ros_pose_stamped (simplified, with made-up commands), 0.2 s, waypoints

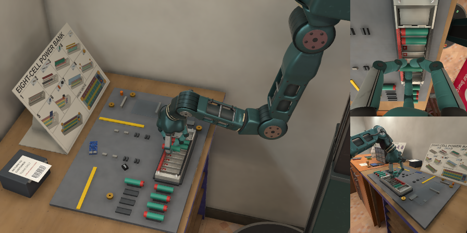R 445 56 74, 0 0 -100, -89 46 0, 16, tips 0 -13 150, 10 6 149, -20 12 153. Base. Camera 78 1125 1267, 23 -69 -68, -95 -31 0
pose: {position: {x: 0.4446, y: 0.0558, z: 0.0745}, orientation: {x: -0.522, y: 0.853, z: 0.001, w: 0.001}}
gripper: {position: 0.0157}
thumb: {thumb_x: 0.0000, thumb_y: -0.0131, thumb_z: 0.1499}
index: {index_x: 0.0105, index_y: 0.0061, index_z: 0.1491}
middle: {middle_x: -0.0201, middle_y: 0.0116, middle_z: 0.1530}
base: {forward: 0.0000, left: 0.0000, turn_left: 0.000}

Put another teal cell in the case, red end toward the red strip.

pose: {position: {x: 0.4332, y: 0.0282, z: 0.0734}, orientation: {x: -0.522, y: 0.853, z: 0.000, w: 0.000}}
gripper: {position: 0.0009}
thumb: {thumb_x: 0.0000, thumb_y: -0.0111, thumb_z: 0.1499}
index: {index_x: 0.0075, index_y: 0.0041, index_z: 0.1481}
middle: {middle_x: -0.0081, middle_y: 0.0046, middle_z: 0.1480}
base: {forward: 0.0001, left: 0.0000, turn_left: 0.000}
